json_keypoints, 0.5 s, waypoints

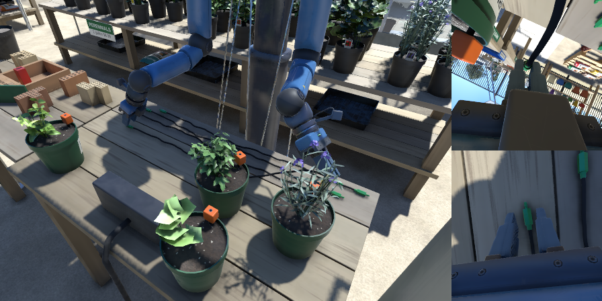R 402 -339 43, 4 -49 -87, -100 -8 0, 28. L 366 439 144, 28 75 -60, -95 11 -29, 11. Base. Camera 946 491 669, -63 -42 -65, -56 83 0
{"right": {"points": [397.1, -279.5, 146.9, 425.5, -336.7, 42.5, 377.6, -340.3, 42.6]}, "left": {"points": [333.1, 348.4, 215.9, 351.8, 440.3, 139.5, 380.9, 436.8, 148.5]}, "base": [0.0, 0.0, 0.000]}

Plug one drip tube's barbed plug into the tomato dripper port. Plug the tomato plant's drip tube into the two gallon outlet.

{"right": {"points": [397.8, -280.8, 121.7, 426.3, -338.0, 17.3, 378.5, -341.7, 17.3]}, "left": {"points": [333.3, 348.4, 215.8, 357.0, 439.7, 141.0, 376.0, 437.4, 146.9]}, "base": [0.1, -0.2, 0.000]}
